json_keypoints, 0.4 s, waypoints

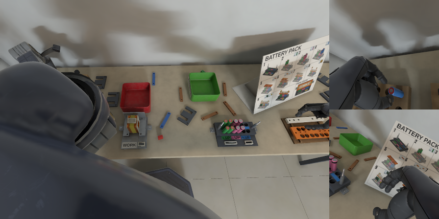R 614 -302 993, -8 32 -94, 55 80 23, 40, tips 15 19 125, 24 74 126, 6 74 125, -10 40 66, -21 39 60. L 229 839 945, 0 0 -100, -37 -93 0, 13, tips 15 -26 124, 16 -66 125, 7 -43 74, -10 -41 66, -21 -39 60. Base. Head 34 60. Camera 88 38 1527, 41 27 -87, 55 -83 0
{"right": {"points": [623.9, -340.6, 1105.9, 597.7, -325.6, 986.0, 630.6, -277.6, 999.7], "thumb": [15.2, 19.5, 124.6], "index": [23.7, 74.4, 125.7], "middle": [5.9, 73.9, 125.3], "ring": [-9.6, 39.9, 66.4], "little": [-21.4, 39.1, 60.1]}, "left": {"points": [229.7, 838.8, 1065.4, 223.1, 823.3, 945.4, 235.4, 854.2, 945.4], "thumb": [15.0, -26.5, 124.1], "index": [15.5, -66.2, 124.8], "middle": [6.6, -43.1, 74.1], "ring": [-9.9, -40.6, 66.2], "little": [-21.0, -39.4, 59.7]}, "base": [0.0, 0.0, 0.000], "head": [0.586, 1.056]}

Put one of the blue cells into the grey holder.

{"right": {"points": [623.6, -340.7, 1106.0, 597.6, -325.4, 986.1, 630.4, -277.7, 999.8], "thumb": [15.3, 19.2, 124.6], "index": [23.8, 73.8, 125.7], "middle": [5.9, 74.1, 125.4], "ring": [-9.6, 39.9, 66.5], "little": [-20.6, 38.9, 59.7]}, "left": {"points": [230.1, 837.0, 1065.3, 223.5, 821.4, 945.4, 235.8, 852.3, 945.3], "thumb": [15.1, -26.4, 124.1], "index": [15.4, -66.4, 124.8], "little": [-21.6, -39.3, 59.0]}, "base": [0.1, -0.2, 0.000], "head": [0.587, 1.055]}
